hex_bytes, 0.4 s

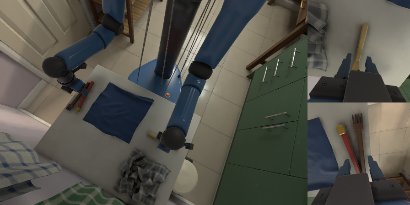R -319 699 271, 0 100 0, -91 0 42, 51. L 107 699 24, 0 100 0, 46 0 89, 41. Base. Camera 1521, 8 95 30, 100 -8 0

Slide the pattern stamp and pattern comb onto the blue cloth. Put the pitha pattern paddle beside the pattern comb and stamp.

7A27F49287FF8017BE5B781281091A8038008148FB800800800
